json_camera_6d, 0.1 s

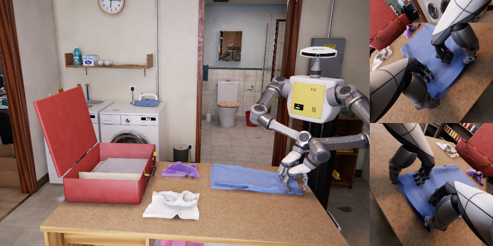R 578 304 1587, 11 96 25, -95 18 -26, 38, tips 15 28 133, 25 81 135, 7 83 135, -11 81 131. L 569 331 1481, 12 96 27, 92 -1 -39, 51, tips 13 -17 134, 25 -85 135, 7 -84 135, -11 -84 131. Base. Camera 729, 1 -96 -27
{"right": {"position": [0.578, 0.304, 1.587], "rotation": [0.300, 0.206, -0.932, -0.947, 0.180, -0.265], "gripper": 0.038, "thumb": [0.015, 0.028, 0.133], "index": [0.025, 0.081, 0.135], "middle": [0.007, 0.083, 0.135], "ring": [-0.011, 0.081, 0.131]}, "left": {"position": [0.569, 0.331, 1.481], "rotation": [0.370, -0.291, 0.882, 0.921, -0.007, -0.388], "gripper": 0.051, "thumb": [0.013, -0.017, 0.134], "index": [0.025, -0.085, 0.135], "middle": [0.007, -0.084, 0.135], "ring": [-0.011, -0.084, 0.131]}, "base": [0.000, 0.000, 0.000]}

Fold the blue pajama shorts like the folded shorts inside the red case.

{"right": {"position": [0.581, 0.306, 1.588], "rotation": [0.300, 0.202, -0.932, -0.945, 0.195, -0.261], "gripper": 0.006, "thumb": [0.016, 0.048, 0.127], "index": [0.024, 0.065, 0.132], "middle": [0.007, 0.073, 0.134], "ring": [-0.011, 0.076, 0.131]}, "left": {"position": [0.570, 0.335, 1.481], "rotation": [0.369, -0.294, 0.882, 0.921, -0.016, -0.390], "gripper": 0.047, "thumb": [0.013, -0.018, 0.134], "index": [0.025, -0.084, 0.135], "middle": [0.007, -0.084, 0.136], "ring": [-0.011, -0.083, 0.131]}, "base": [0.000, 0.000, 0.000]}
